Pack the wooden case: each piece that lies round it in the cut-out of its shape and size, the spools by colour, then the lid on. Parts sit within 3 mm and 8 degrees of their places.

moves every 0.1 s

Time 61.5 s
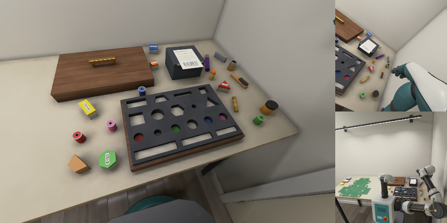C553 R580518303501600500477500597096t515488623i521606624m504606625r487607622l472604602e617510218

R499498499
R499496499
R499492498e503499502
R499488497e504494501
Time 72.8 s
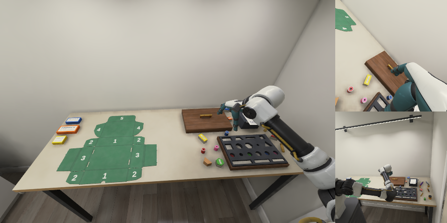C539 R571613371500600504468496595096t515488623i523606624m506606625r490540566l479539560e607591276

R486540497499503500500
R487537495499503500500
R488533494499503500500
R488530493499503500500
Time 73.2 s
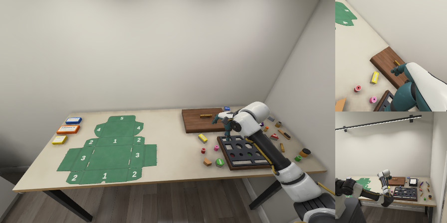C539 R566628370500600503472498596096t515488623i523606624m506606625r490540566l479539560e598606274

R489526492498503500500
R490522493
R491517494499502500500
R492514495
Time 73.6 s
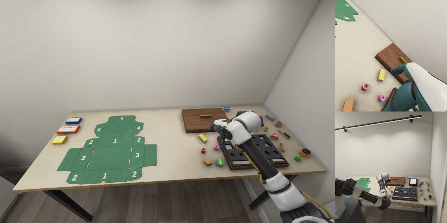C539 R563637367500600501475499597096t515488623i523606624m506606625r490540566l479539560e591614271

R494510495
R496505497
R498501498
R499499499499501500500
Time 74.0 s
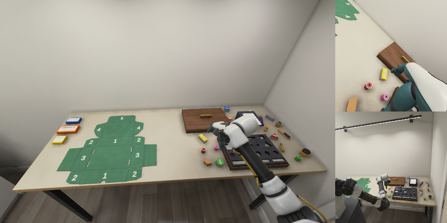C539 R562640366500600501476499597096t515488623i523606624m506606625r490540566l479539560e589616269

hold
R498498500500500500500
hold
R497501500t500506501i500491501m500493500
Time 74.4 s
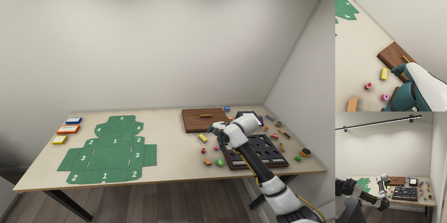C539 R562640366500600500476500597096t515488623i523606624m506606625r490540566l479539560e589617269

R493511502t500512501i500485501m500488500
R486523505t500514501i501487500m500488500
R479536507500499499500t500513500i501489500m500488500
R475542508t500512500i500488500m500488500
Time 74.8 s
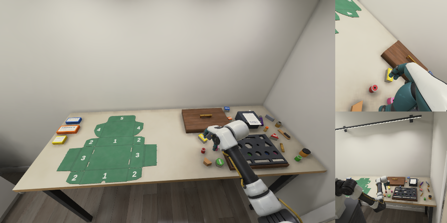C539 R556651368500600500475500597069t515505624i524587625m506590625r490540566l479539560e578623270

R479538506500499499500t500513500i500487500m500488500
R487527503t500513500i500488500m500488500
R495514501t500511500i500495500m500488500
Rt500502500i500496500m500495500
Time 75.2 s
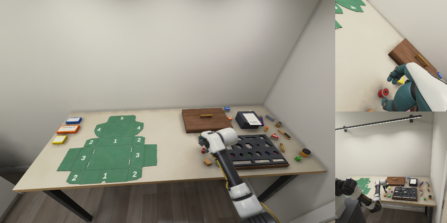C539 R552661370500600500475501597040t515519624i524574625m506575625r490540566l479539560e567629269

Rt500502500m500496500
hold
Rt501510498i499495499m500494498r500501498l500500498
Rt500504499i500497499m500498499r500501499l500500499
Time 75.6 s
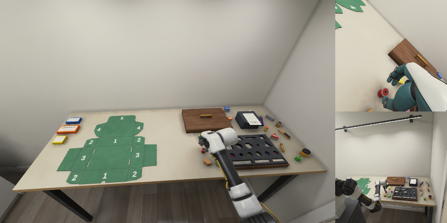C539 R552661370500600500475500597031t516524624i523570625m506570624r490540565l479539559e567629269

R499498499t500499500i500501500m500501500l500500501
R499497499r500500501l500500501
hold
R499497499
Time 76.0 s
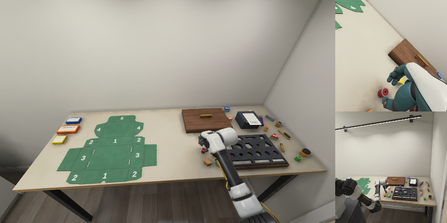C539 R552660370500600500475500597036t515521624i524572625m506572625r490540566l479539560e567629269

hold
hold
R500500499
R501506500
R502512500
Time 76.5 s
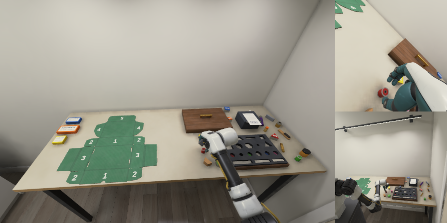C539 R552661370501600500475500597036t515521624i524572625m506572625r490540566l479539560e567629269

R501515500
R500515499
R499509499
hold
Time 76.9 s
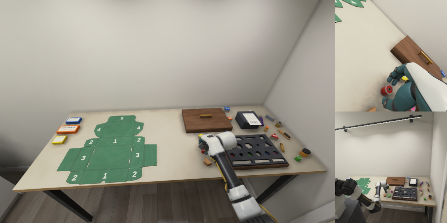C539 R553667370500600500475501597036t515521624i524572625m506572625r490540566l479539560e566629268

hold
Rt500505500i500496500m500496500
hold
Ri500496500m500496500
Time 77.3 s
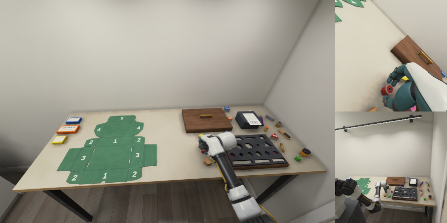C539 R553667370500600500475500597029t515525624i524569625m506569625r490540566l479539560e566629268

Rt500503500i500496500m500496500
Rt500503500i500496500m500496500
Rt500503500i500496500m500496500
Rt500503500i500496500m500496500
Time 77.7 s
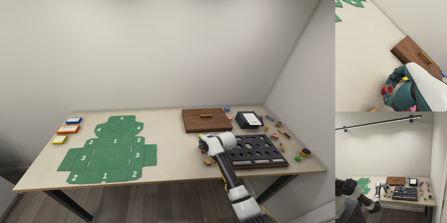C539 R553667370500600500475500597021t515528624i524564625m506564625r490540566l479539560e566629268

Rt500503500i500496500m500496500
Rt500499500i500498500m500496500
Rt500501500m501500500
Rt500507498i499498499m500499499r500500499l500500499
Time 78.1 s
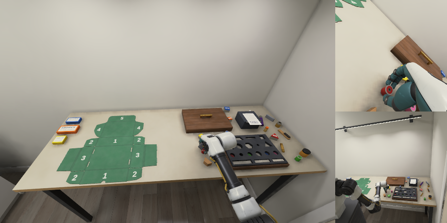C539 R552667370500600500475500597020t515527624i524562625m506562625r490540566l479539560e566629268

Rt501511498i499497499m500498499r500500497l500500497
Ri499496499m500497499l501500497
Ri500495499m500496498r500500497
Rm500495498r500500497l501501498
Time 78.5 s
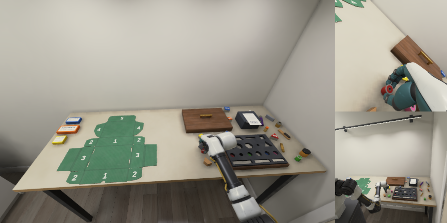C539 R553667370500600500475500597018t515530624i524563626m506562625r490540562l479539556e566629268

Rl500500498
Rr500500497l500500498
Rl500500498
R500492499r500500497l500501498
R502481499500501500500
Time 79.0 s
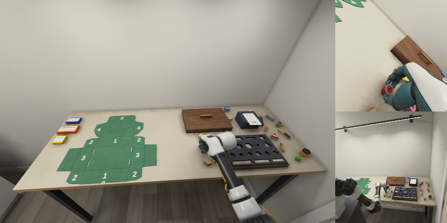C539 R553667370500600500475500597017t515530624i524562625m507562625r491540559l479540554e566629268

R509471497500505500500
R521468493500512500500r499501499l500501498
R530474490500517500500
R534484489500519500500
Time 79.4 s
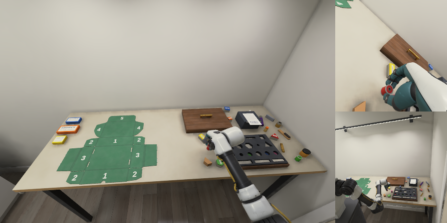C539 R560656368500600500488500599017t515530624i524562625m507562625r490541557l478541551e575626267

R535493489500520500500r500501499
R535497490500520500500
R534498490500520500500
R534499490500519500500r500502499l500501500
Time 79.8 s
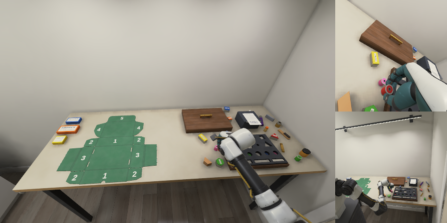C539 R574654364500600500516500599017t515530624i524562625m507562625r490542556l478541551e586621262

R534499490500519500500
R534499490499519500500
R528502491499517499500
R518509494500511499500
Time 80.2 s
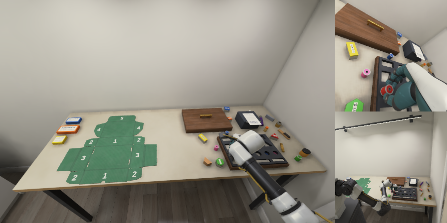C539 R587654360500600500540500591017t515530624i524562625m507562625r490543556l478542551e595615259

R507511497500505500500
hold
R499500500
R499498500500500499500
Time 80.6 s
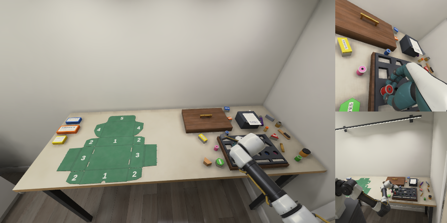C539 R590657359500600500545500590017t515530624i524562625m507562625r490543556l478542551e595615257

hold
hold
R499499501
R499500501
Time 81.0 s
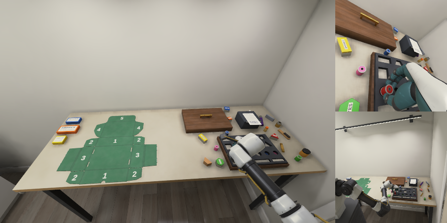C539 R590657359500600500545500589017t515530624i524562625m507562625r490543556l478542551e594616258

R499500501
R499501500
R499501500
R498502500
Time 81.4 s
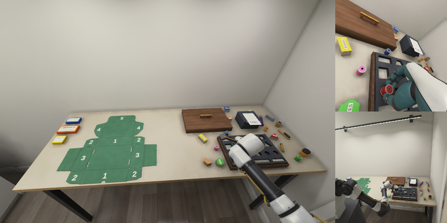C539 R590658359500600500545500589017t515530624i524562625m507562625r490543556l478542551e594616258

R498501500
R499501500
hold
Rt502509497m499497499
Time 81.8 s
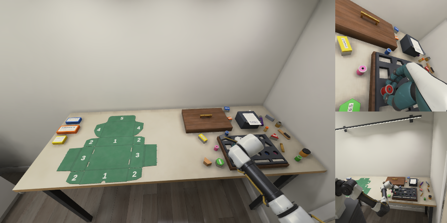C539 R590659360500600500545500590017t516530624i524562625m507562625r490543556l478542551e593617258

R499499499
hold
hold
R499501500i498494498m500496499
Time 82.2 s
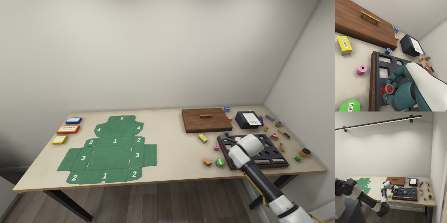C539 R590659359500600500545500590017t516530624i524563626m506562625r490543556l478542551e593617258

R499503500
R499505500t501509498
R499504500t500507498i500495498m500498499
Rt500503500i500498500m500499500
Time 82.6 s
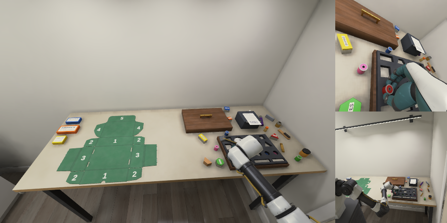C539 R590662359500600500545500590017t516530624i524563625m506561625r490543556l478542551e592618257

R498500500t500499500i500501500m500501500
Rt500497500i500503500m500503500
Rt500496500i500504500m500504500
hold
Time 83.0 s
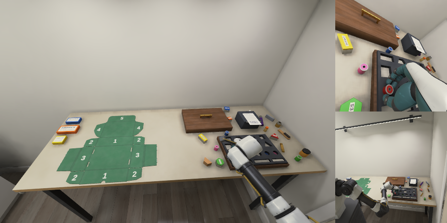C539 R590662359500600500545500590024t516526624i524566626m506565625r490543556l478542551e591618257

Rt500499500i500503500m500504500r500499502l500499501
Rt499500500r500498506l501498505
Rr500499504l500498503
Rr500497504l501498505
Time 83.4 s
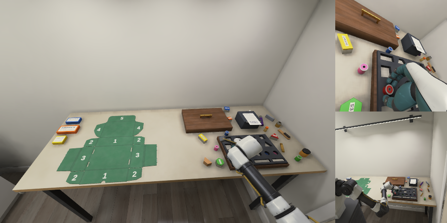C539 R589662359500600500545500590028t515526624i524568626m506568625r490542560l478540554e591618257

Rm501500500r500498504l500499504
hold
Rl500500502
Rr500500502l501500502
R498492501500501500500
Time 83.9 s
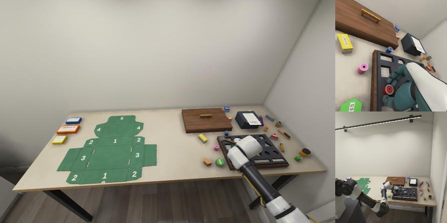C539 R589662359500600500545500590028t515526624i524568626m507568625r490540564l478539559e591618257

R495481504500502500500
R486476514500507500500t500494500i500505500m500506500r500501501
R473482527500513500500
R461490537500518500500
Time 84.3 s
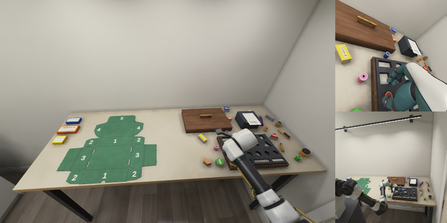C539 R585655365500600500553500585036t515522624i524572626m507572625r490540566l479539560e582622265

R455496541500520500500
R455498541500520500500
R456499541500520500500
R459500539500519499500
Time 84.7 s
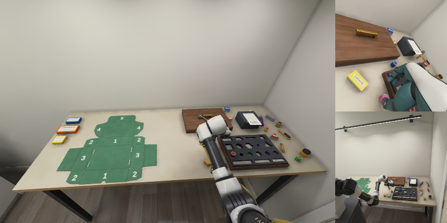C539 R569654381499600500574501567039t515520624i524573626m507574625r490540566l479539560e552625285

R460503537500519499500
R469509527500514500500
R483516513500508500500
R495517502
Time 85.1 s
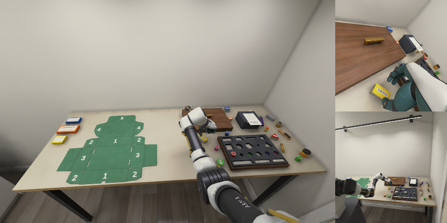C539 R556658392500600500586501551039t515520624i524573626m507574625r490540566l479539560e537616299

R500509498
hold
hold
hold
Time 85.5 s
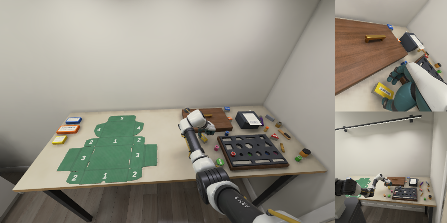C539 R556661393500600500586500551039t515520624i524573626m507574625r490540566l479539560e536616299

R500505499
R500511499
R501514498500501500500
R500512498
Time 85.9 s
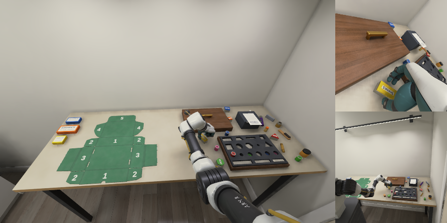C539 R557666392500600500587500550039t515520624i524573626m507574625r490540566l479539560e536616299

R499507498
hold
hold
Rt500505500i500494500m500495500
hold
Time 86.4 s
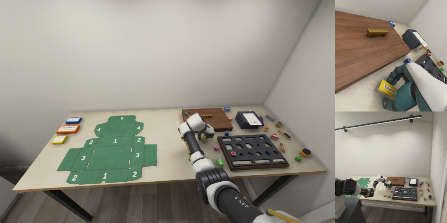C539 R556667392500600500587500550037t515521624i524572626m507573625r490540566l479539560e536616299

Rt500505500i500494500m500495500
Rt500504500i500494500m500495500
Rt500504500i500494500m500495500
Rt500504500i500494500m500495500
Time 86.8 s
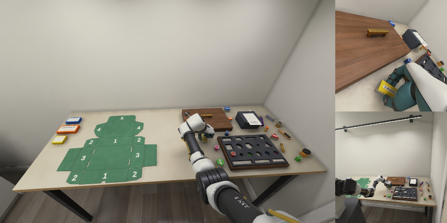C539 R556667392500600500587500550024t515526624i524565626m507566625r490540566l479539560e536616299

Rt500499500i500499500m500495500
Rt500504499i499497499m500499499
Rt501510498i499495498m499498498r500500498l500500498
Rt501515497i499493498m499496498r500500497l500500497
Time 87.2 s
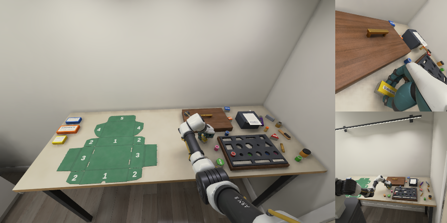C539 R556667392500600500587500550023t515525624i524563626m507564625r490540566l479539560e536616299

Rt501514496l501500497
Rt501514496i499492498m500494498r500500497l501500497
Rr500500497
Rt502513497l500500498
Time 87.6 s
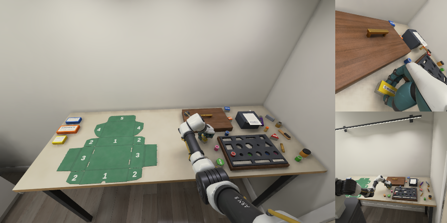C539 R556667392500600500587500550022t515528624i524563626m506565625r491540562l479539556e536616299

Rr500500497l500500498
hold
R501491499500499500500r500500497l500501498
R503479499500497500500
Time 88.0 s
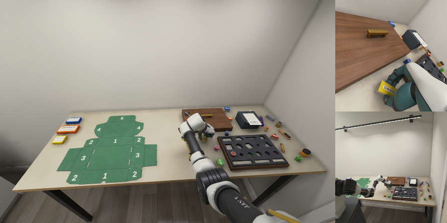C539 R557666392500600500586501551022t515527624i524563626m506564625r491540558l479540553e536616299

R508469499501493500500
R516467497501487499500r499501499l500501499
R522472496500482500500
R524481495500480500500
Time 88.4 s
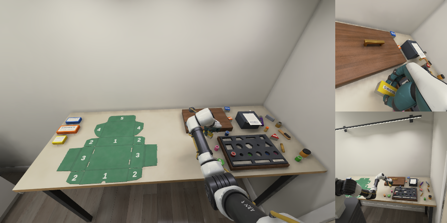C539 R562655392500600500577500563022t515527624i524563626m506564625r490541557l478541552e543619296

R524489496500479500500r500501499l500501499
R524494496500479500500
R524495496500480500500
R524497496501480500500r500502499
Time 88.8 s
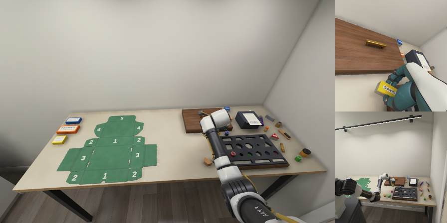C539 R573653390500600500553500585022t515527624i524563626m506564625r490542556l478542551e556621291

R523498496501480500500
R524498496500480500500
R524498495500480500500
R524498495500480500500
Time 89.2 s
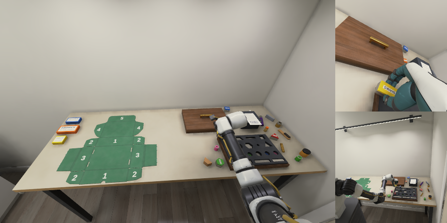C539 R582653389500600500531500595022t515527624i524563626m506564625r490543556l478542551e570619287

R523498496500480500500
R523498496500480500500
R519503496501484501500
R511512497501490501500
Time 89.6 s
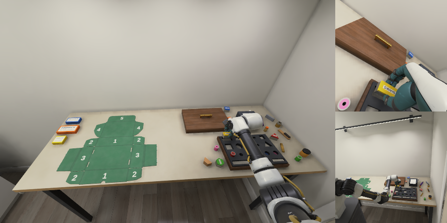C539 R591654388500600500503500600022t515527624i524563626m506564625r490543556l478542551e582613284

R504514498
hold
hold
hold
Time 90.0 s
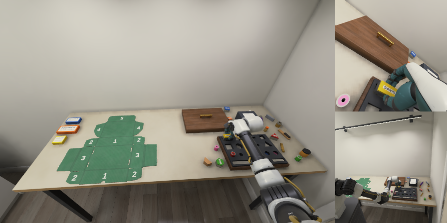C539 R592658388500600500501500600022t515527624i524563626m506564625r490543556l478542551e582613284

R499498499
hold
R499499499
R499499499
R499500499
R499501499
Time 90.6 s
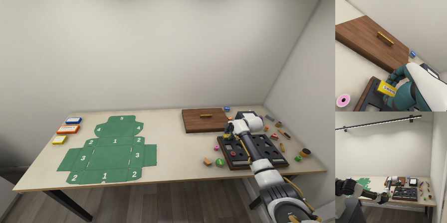C539 R592658388500600500501500600022t515527624i524563626m506564625r490543556l478542551e582614284

R499502499
R499502499
R499501499
R499501499
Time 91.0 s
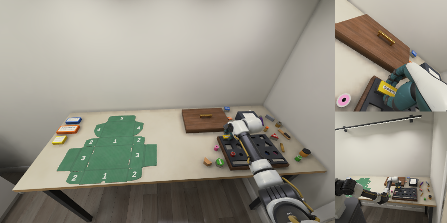C539 R592660388500600500501500600022t515527624i524563626m506564625r490543556l478542551e581614284

hold
hold
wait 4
R499497498
hold
